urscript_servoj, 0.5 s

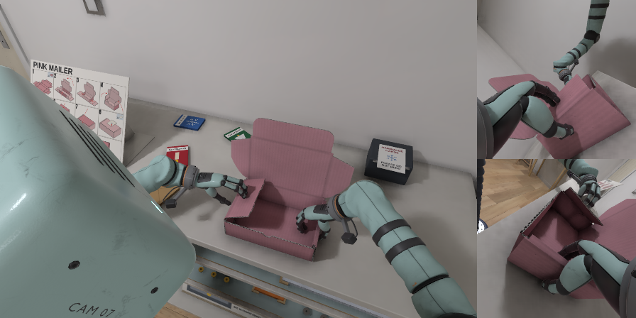R joints 54 47 -43 85 109 -79 -22, 535 -156 15, -1 -4 -100, 19 98 -4, 34, tips 12 17 104, 18 64 105, 4 62 105. L joints 40 38 -31 87 133 -54 -59, 527 57 73, 15 -67 -73, -16 71 -69, 48, tips 12 -9 105, 17 -69 105, 3 -70 106. Torso joints 213. Base. Camera 41 -171 691, 68 30 -67, 38 -92 -3
servoj([0.9427, 0.8137, -0.7458, 1.4794, 1.8950, -1.3788, -0.3880]) # right
rq_move(149) # right
set_thumb([0.012, 0.017, 0.104]) # right
set_index([0.018, 0.064, 0.105]) # right
set_middle([0.004, 0.062, 0.105]) # right
servoj([0.6982, 0.6594, -0.5383, 1.5206, 2.3164, -0.9338, -1.0234]) # left
rq_move(104) # left
set_thumb([0.012, -0.009, 0.105]) # left
set_index([0.017, -0.069, 0.105]) # left
set_middle([0.003, -0.070, 0.106]) # left
set_torso([0.213])
set_base([0.000, 0.000, 0.0000])

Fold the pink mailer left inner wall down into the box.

servoj([0.9420, 0.8080, -0.7535, 1.4708, 1.8847, -1.3807, -0.3912]) # right
rq_move(201) # right
set_thumb([0.013, 0.023, 0.104]) # right
set_index([0.018, 0.060, 0.105]) # right
set_middle([0.004, 0.061, 0.105]) # right
servoj([0.7944, 0.7025, -0.6587, 1.5337, 2.1637, -0.8760, -0.8678]) # left
rq_move(103) # left
set_index([0.018, -0.069, 0.105]) # left
set_base([0.000, 0.000, -0.0003])
